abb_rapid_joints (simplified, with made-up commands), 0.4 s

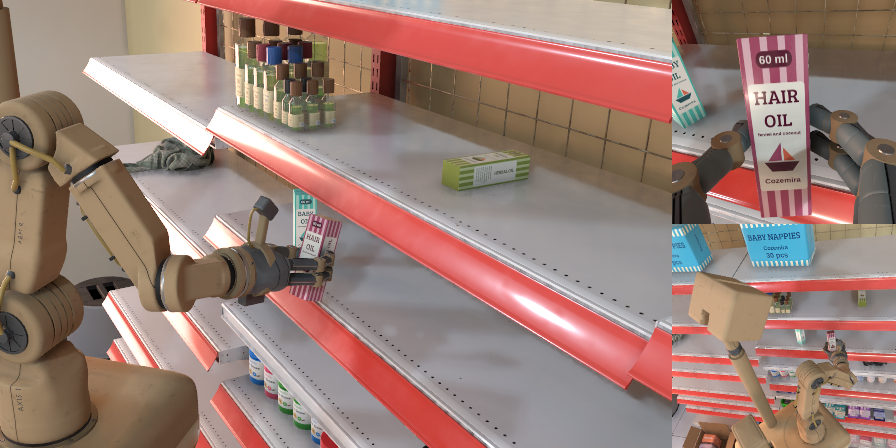R joints 3 2 143 82 80 -76, 345 191 1267, 45 88 -17, 89 -46 -3, 29, tips 0 -24 123, 10 19 124, -10 20 123. Torso joints 593. Camera 611 -694 1666, -24 90 -36, 96 27 2
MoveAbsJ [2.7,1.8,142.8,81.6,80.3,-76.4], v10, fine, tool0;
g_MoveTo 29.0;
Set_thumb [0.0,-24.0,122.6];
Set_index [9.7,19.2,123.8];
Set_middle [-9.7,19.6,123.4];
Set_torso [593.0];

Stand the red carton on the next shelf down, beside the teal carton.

MoveAbsJ [-11.2,19.9,139.6,94.8,96.8,-101.6], v200, fine, tool0;
g_MoveTo 13.6;
Set_thumb [0.0,-17.8,121.3];
Set_index [9.7,14.0,122.6];
Set_middle [-9.7,15.6,122.5];
